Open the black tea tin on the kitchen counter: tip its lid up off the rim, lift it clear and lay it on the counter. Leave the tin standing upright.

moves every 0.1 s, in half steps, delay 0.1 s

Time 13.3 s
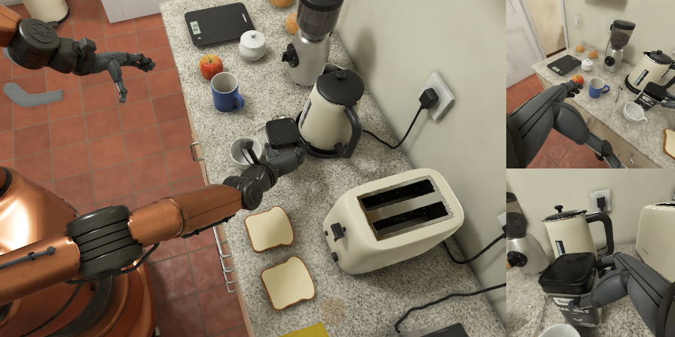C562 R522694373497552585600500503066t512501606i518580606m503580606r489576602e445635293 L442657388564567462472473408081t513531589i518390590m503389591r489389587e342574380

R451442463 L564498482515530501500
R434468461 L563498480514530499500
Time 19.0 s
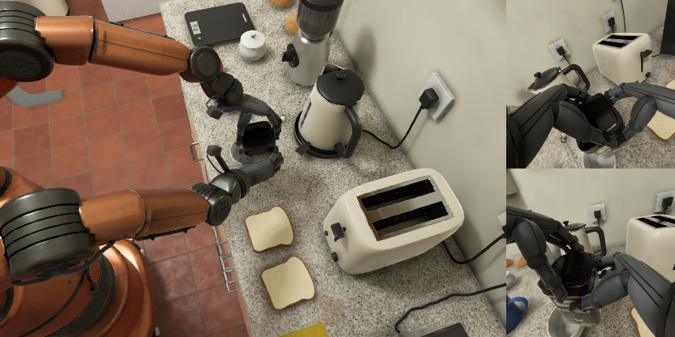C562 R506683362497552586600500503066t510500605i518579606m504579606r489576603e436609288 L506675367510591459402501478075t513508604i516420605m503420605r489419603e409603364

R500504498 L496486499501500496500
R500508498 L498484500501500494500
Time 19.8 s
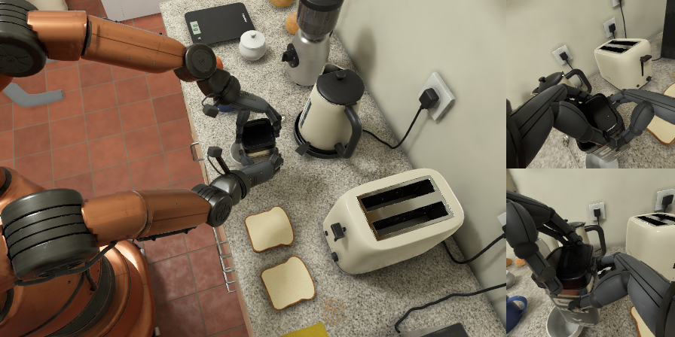C562 R506684362497552585600501503066t511500605i517579606m503579606r489575603e437610288 L505672367514591460403505478075t513508604i518420605m503420605r489419602e407601365

hold
R498496500
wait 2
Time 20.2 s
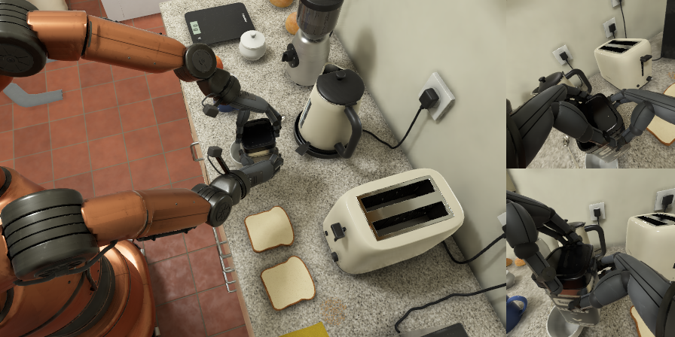C562 R506684362497552585600501503066t511500605i517579606m503579606r489575603e437610288 L505672367514591460403505478075t513508604i518420605m503420605r490419602e407601365

hold
R498492498t507562481m500474496 L498496500502500489500
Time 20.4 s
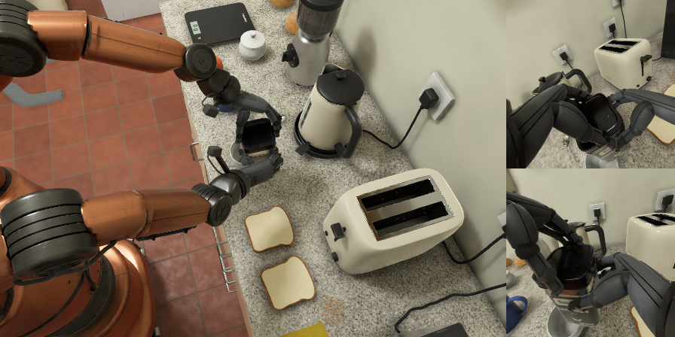C562 R506684362497552585600501503066t511500605i517579606m503579606r489575603e437610288 L505672367514591460403505478075t513508604i518420605m503420605r490419602e407601365

R498488498 L496492501504500479500
L494490501505500476500
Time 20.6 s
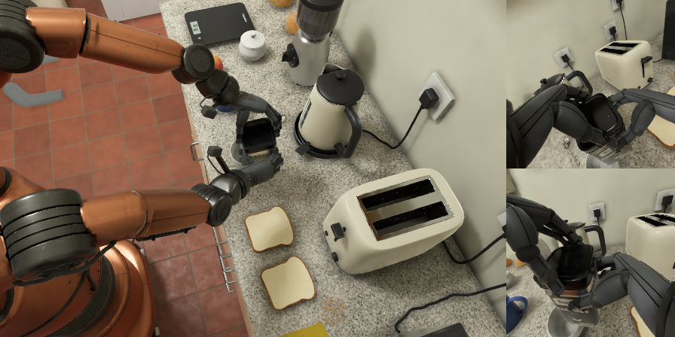C562 R506683362497552585600501503066t512500606i517579606m503579606r489575603e436609288 L506672367518590461403510478075t513508604i518420605m503420605r490419602e406600367

L494490501503500477500
R500498500 L496486501502498481500
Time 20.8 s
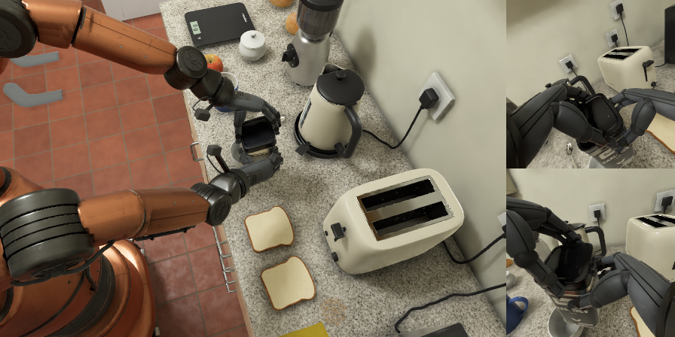C562 R506683362497552585600501503066t513500606i517580606m503579606r489575603e436609288 L505671367526589463404519479076t513508604i518421605m503420605r490419602e403599373

L496478501503498487500
L496466499
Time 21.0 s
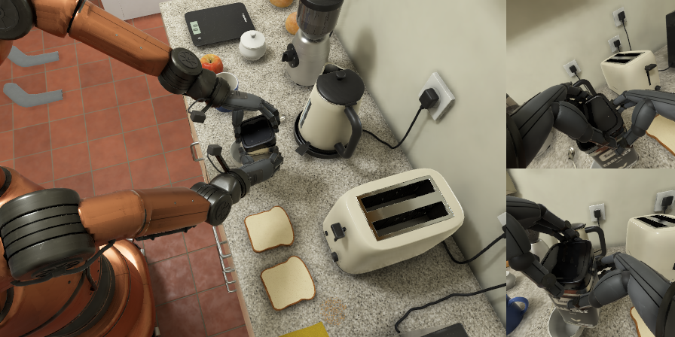C562 R506683362497552585600501503066t514500606i517579606m503579606r489574603e436609288 L505669367532588464406526478076t513508604i518421605m503420605r490419602e399601383

L498454498500498500500
L488458509499490506500
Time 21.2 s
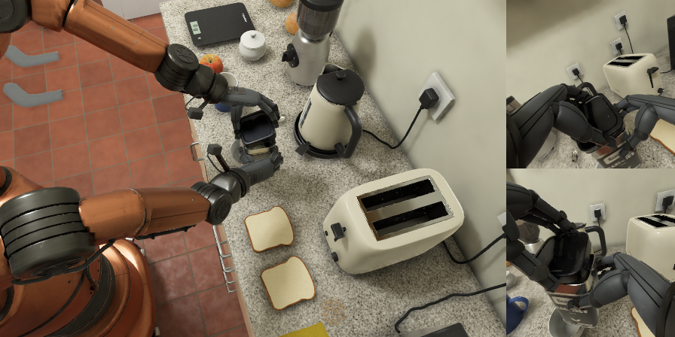C562 R506683363497552585600501503066t514500606i517579606m503579606r489574603e436609288 L505666368533587465406527478075t513508604i518420605m503420605r490419602e397600386

L467478538501480514500
R507498505 L450508564500474518500
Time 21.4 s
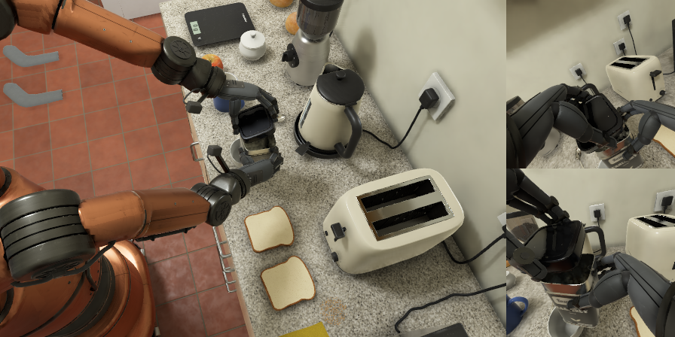C562 R506683362497552586600501503066t514500606i517579606m503579606r489574603e436609288 L503662369532588466407524473075t513508604i518420605m503420605r490419602e397594377

R527500513e515526495 L446532573498472519500
R550508516t503562481r502495500e527548492 L451556568499474516500
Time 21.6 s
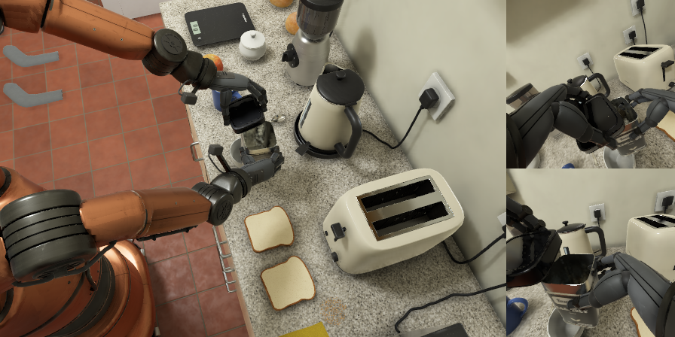C562 R507683363497552586600501503066t514500606i517579606m503579606r489574603e437609288 L496663377529590469409517463075t513508604i518420605m503420605r490419602e394590372

R567516518 L462578551501480514500
R567530516 L470592541501486512500
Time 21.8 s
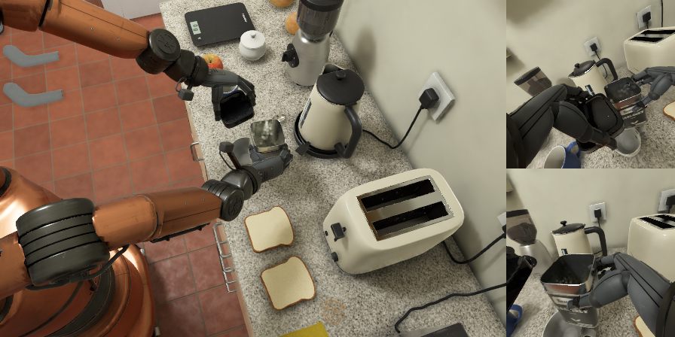C562 R514684365497552585600501503066t513500606i517579606m503579606r489574603e439615287 L491671384527592471412512454075t513508604i518420605m503420605r490419602e393590372

R545556511 L471596537500488510500
R522572506 L473592534499488506500
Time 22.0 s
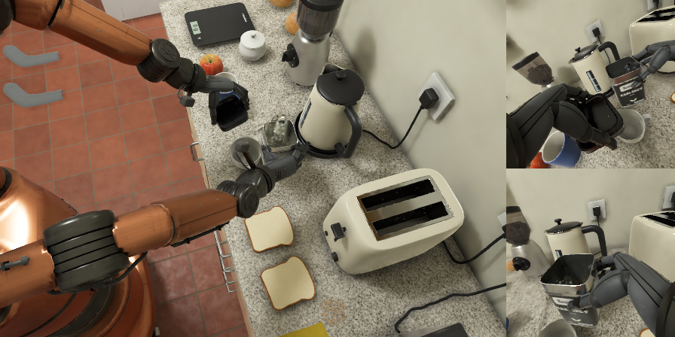C562 R521689367497552585600501503066t513500606i517579606m503579606r489575603e443624287 L488681388524593473414508450075t513508604i518420605m503420605r490419602e394593380

R507568503 L474588534499488506500
R502554498 L474592532499490506500
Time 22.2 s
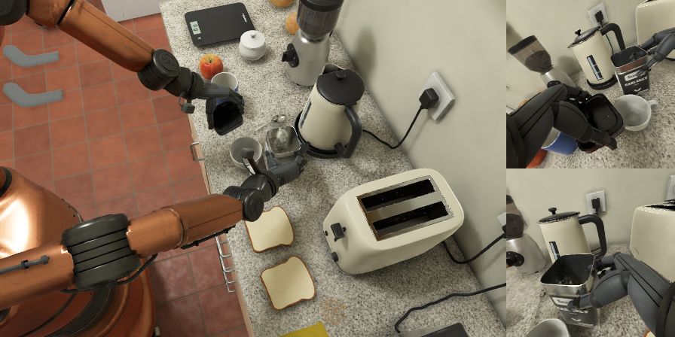C562 R522697368497552585600501503066t513500606i517579606m503579606r489575603e445632289 L485692392523594473416505446075t513508604i518420605m503420605r490419602e393600391

R500538498 L477596525499490506500
R498526500 L482592522499492504500
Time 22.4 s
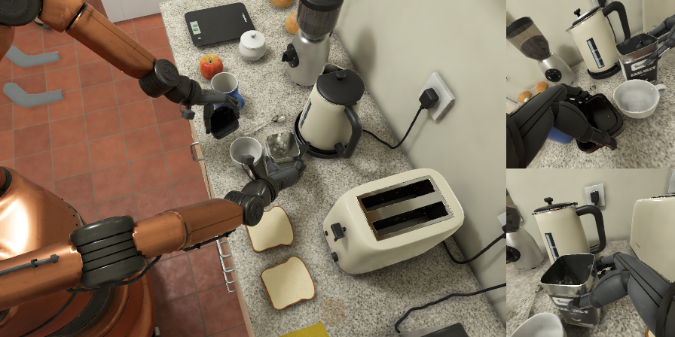C562 R522703367497552585600501503066t513500606i517579606m503579606r489575603e446637290 L482702395521594474418503443075t513508604i518420605m503420605r490419602e394607397

R498510500 L491580514499494504500
L497566505
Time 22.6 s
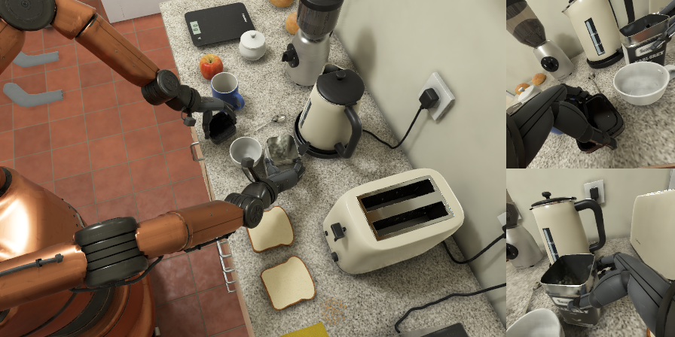C562 R522705368497552586600501503066t513500606i517579606m503579606r489575603e446640291 L480712397521594474420501441075t513508604i518420605m503420605r490419602e395614402

L500548500500498502500
Rt503562481 L500530498500498500500
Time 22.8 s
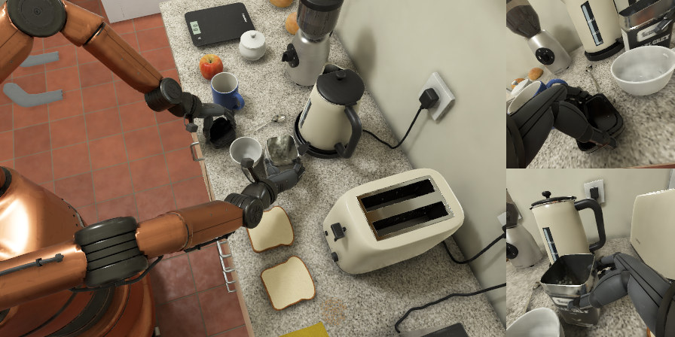C562 R522705368497552586600501503066t513500606i517579606m503579606r489575603e446640291 L480719397520595474420500440075t513508604i518420605m503420605r490419602e397620404

L498512500
hold
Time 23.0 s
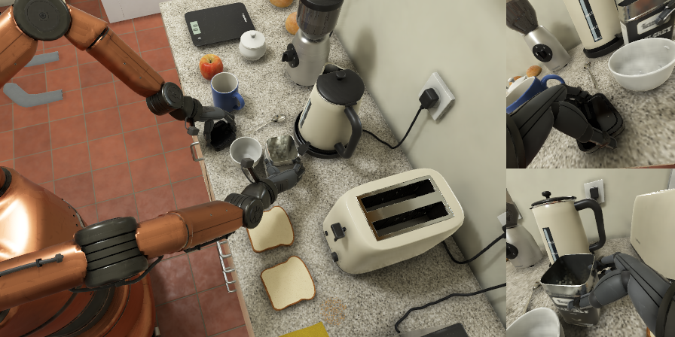C562 R522705367497552586600501503066t512500606i517579606m503579606r489575603e446640291 L480721397520594474421501439076t513508604i518420605m503420605r490419602e398623404

hold
hold
hold
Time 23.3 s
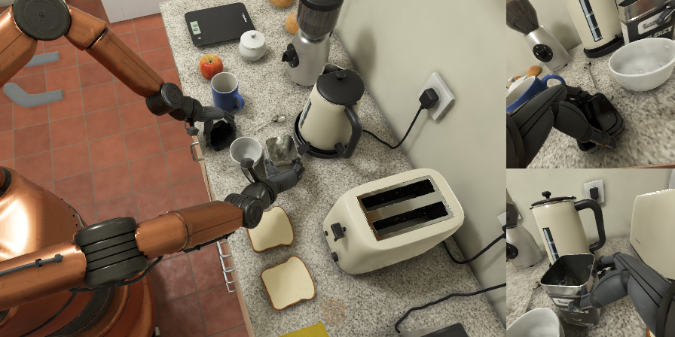C562 R522705367497552586600501503066t511500605i517579606m503579606r489575603e446640291 L480721397521594474421501439076t513508604i518420605m503420605r490419602e398624405

Rt501540496i499481501m500484499r501496500 Lt502454499i499524499m500513499r500505501
R500500500t500507501i500497501m500497500r500499500 L500500500t500492502i500504501m500502500r500501500
Rt500498500i500502500m500502500r500502500 Lt500502500i500498500m500498500r500498500
R500498498t500497500i500503500m500504500r500504500 L500498500t500503499i500497500m500496500r500496500
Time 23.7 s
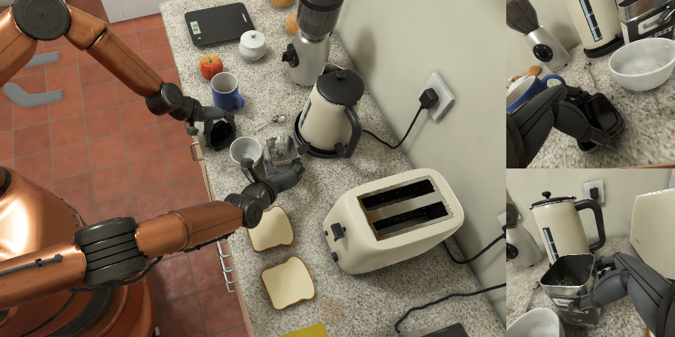C562 R522705367497552586600501503068t511499605i517580606m503579606r489575603e446640291 L480721397520594474421501439077t513509604i518420605m503419605r490419602e398623405

R499486486t500495499i500507498m500511499r500513500 L498480500t500504498i500491498m500491499r500492500
R500470469t499484493i500516492m500517494r500522495 L496458501t497511494i500484494m500485496r500484495
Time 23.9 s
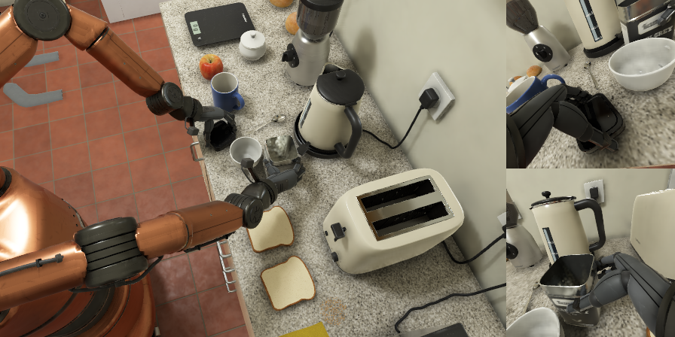C562 R522705367497552586600501503073t511496605i517583606m503581606r489577603e446640291 L480721397520595474421501439081t513512603i518418605m503417605r490417602e398623404

R496454452t501486494i500514493 L494434501t499507496i500488495m500488496r500488496
R491444440r500510495 L489420498t500503498m500494497
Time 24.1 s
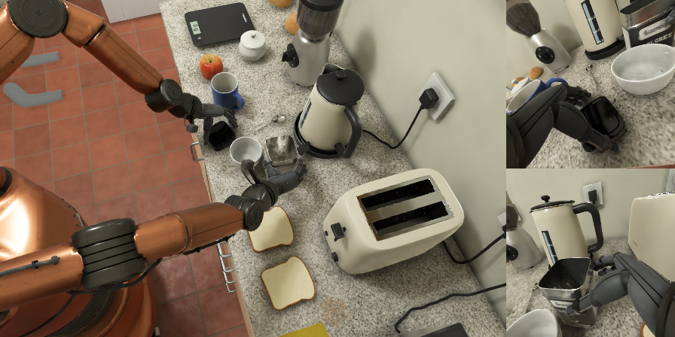C562 R522702364497552586600501503080t511491604i517589604m503591605r489589602e446636288 L480717398520595474421501439081t513515601i518410603m503409604r490410601e397619403

R478434435i500503499 L478410494i500499499e469420470
R462428436 L469406488t502498501e458416468
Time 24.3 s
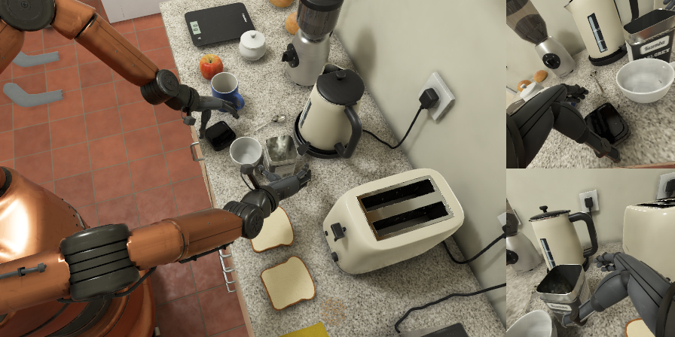C562 R522696358497552586600501503080t512483600i517597599m503598601r489598598e446629283 L479708398520595474421501439081t512520599i518404600m503403602r490403598e395612400

R451428441 L460408484e451418463
R450434445 L455414483t500499500e449424460
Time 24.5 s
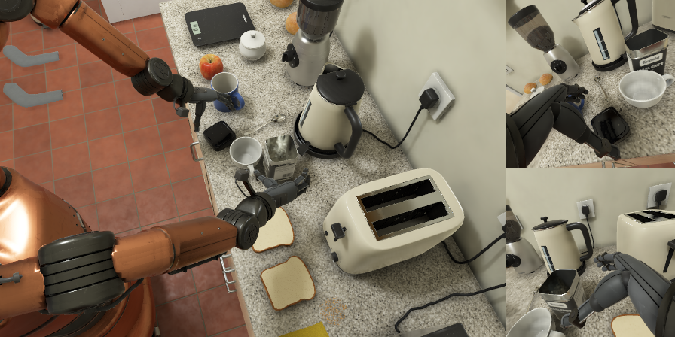C562 R518688351497552586600501503080t512482599i517598599m503598601r489598597e443619278 L476698396520595474421501439081t513518599i518404600m503403601r490403598e390602397

R455444452 L462426484t499500500e455436461
R463456463 L471442488e464450465
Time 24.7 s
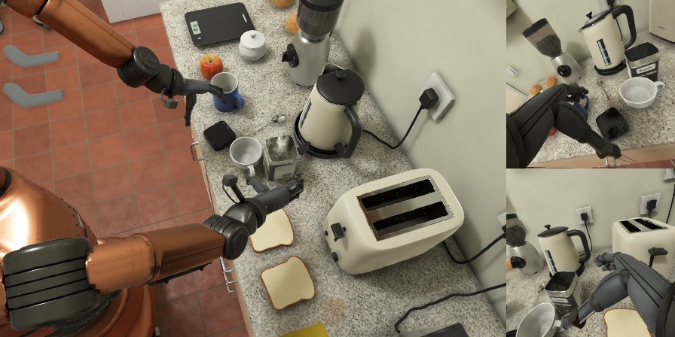C562 R513681344498552586600501503080t512481599i517598599m503598600r489599597e439609273 L471688395521594474421501439081t514517600i518404600m503403601r490403598e384594392

R480476482 L482470494e479474480
R495492495 L495492497e492492493
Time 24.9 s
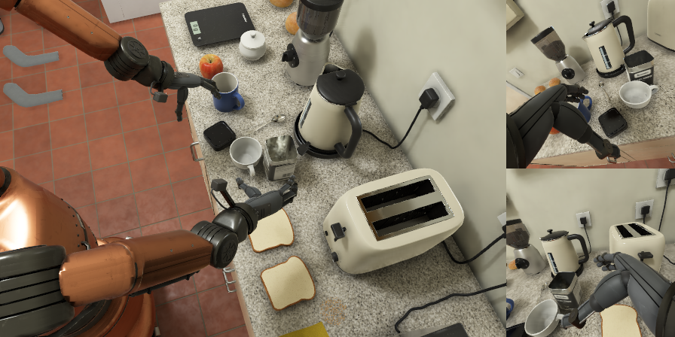C562 R509676340498552586600501503080t513481599i517598599m503598600r489599597e436603269 L468681393521594475421501439081t513517600i518404600m503403601r490403598e380588389

hold
L500500500
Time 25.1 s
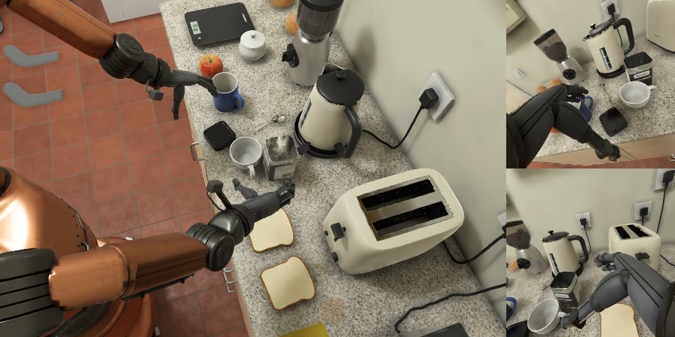C562 R508675339497552586600501503080t513481599i517598599m503598600r489599597e435602268 L467680393520594474421501439081t513517600i518404600m503403601r490403598e379587388

hold
hold
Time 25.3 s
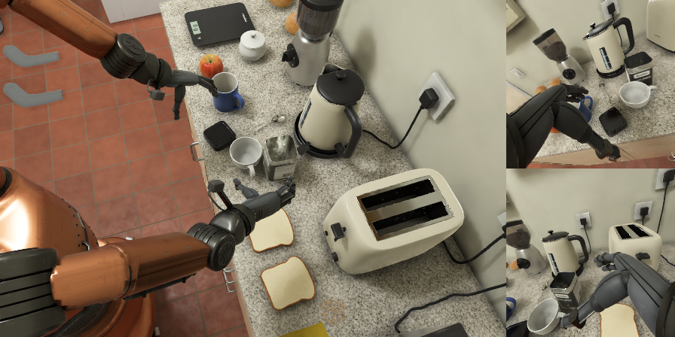C562 R508675339497552586600501503080t513481599i517598599m503598600r489599597e435602268 L467681393520595474421500439081t513517600i518404600m503403601r490403598e379587388

hold
L500502500
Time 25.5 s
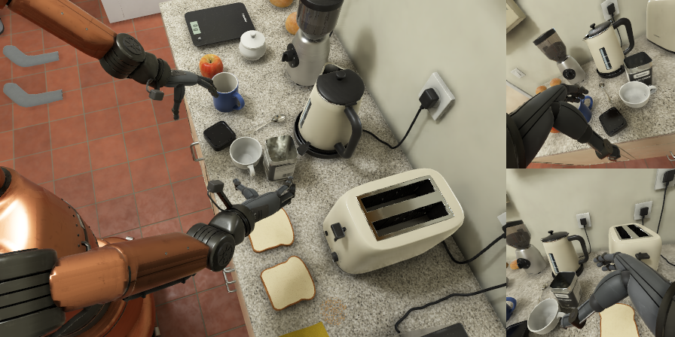C562 R508675339497552586600501503080t513481599i517598599m503598600r489599597e435602268 L467680393520595474421500439081t513517600i518404600m503403601r490403598e379587388

hold
hold
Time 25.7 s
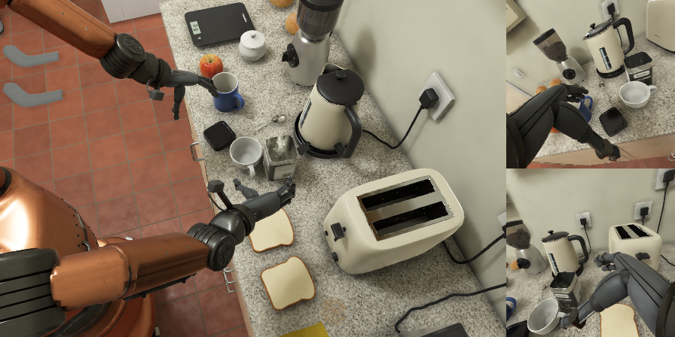C562 R508675339497552586600501503080t513481599i517598599m503598600r489599597e435602268 L467681393520595474421500439081t513517600i518404600m503403601r490403598e379587388

hold
hold
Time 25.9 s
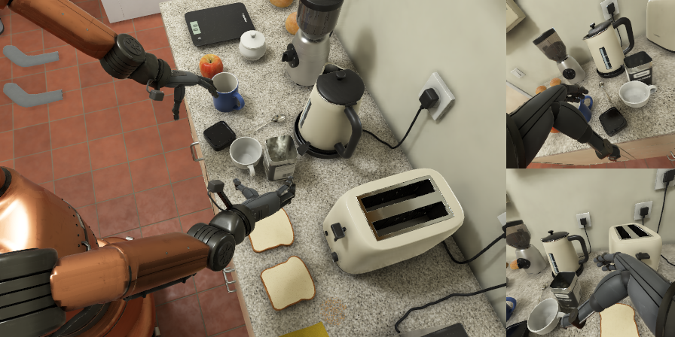C562 R508675339497552586600501503080t513481599i517598599m503598600r489599597e435602268 L467681393520595474421500439081t513517600i518404600m503403601r490403598e379587388

hold
hold
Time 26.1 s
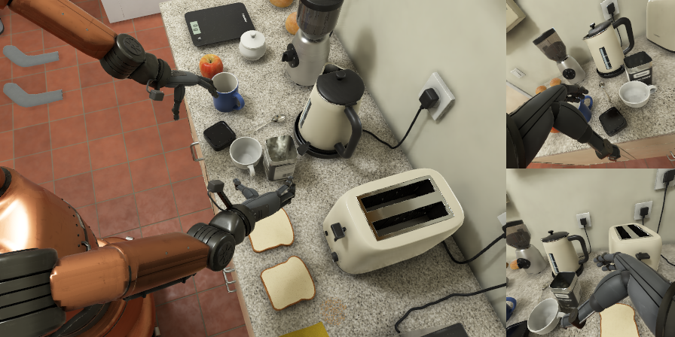C562 R508675339497552586600501503080t513481599i517598599m503598600r489599597e435602268 L467681393520595474421500439081t513517600i518404600m503403601r490403598e379587388

hold
hold
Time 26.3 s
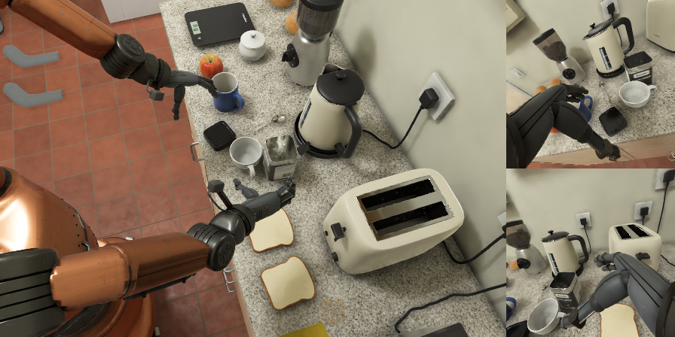C562 R508675339497552586600501503080t513481599i517598599m503598600r489599597e435602268 L467681393520595474421500439081t513517600i518404600m503403601r490403598e379587388

hold
